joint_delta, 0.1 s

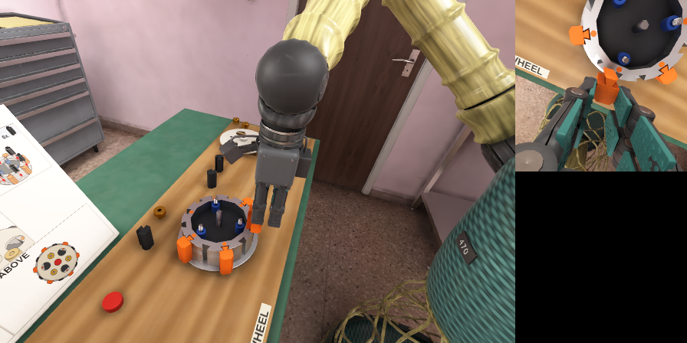R joints 129 20 66 116 121 68 72, 562 78 146, 0 0 -100, 17 -98 0, 22. Torso joints 509. Camera 518 388 463, 18 -78 -60, -95 -30 10

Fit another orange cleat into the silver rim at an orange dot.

R506508481514498488549478
